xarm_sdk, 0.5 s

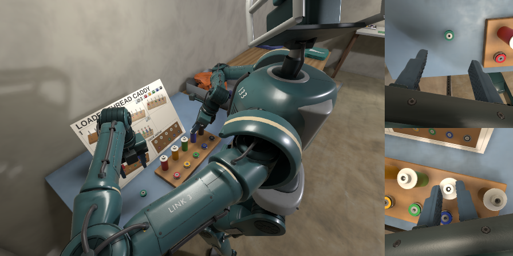R 314 -47 108, 43 12 -90, 25 -97 -1, 21. L 382 275 162, 0 0 -100, -48 -88 0, 60. Base. Camera 58 502 656, 33 -67 -67, -90 -44 0
right.set_servo_cartesian([314.0, -46.7, 107.9, -179.2, -26.3, 14.0])
right.set_gripper_position(161)
left.set_servo_cartesian([381.9, 274.6, 162.2, 180.0, 0.0, -28.6])
left.set_gripper_position(463)
base.move(0.0, 0.0, 0.0)

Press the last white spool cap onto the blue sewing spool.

right.set_servo_cartesian([314.1, -62.0, 124.2, -179.3, -23.2, 13.0])
right.set_gripper_position(463)
left.set_servo_cartesian([381.7, 274.4, 162.1, 180.0, 0.0, -28.6])
base.move(0.0, 0.1, 0.0)
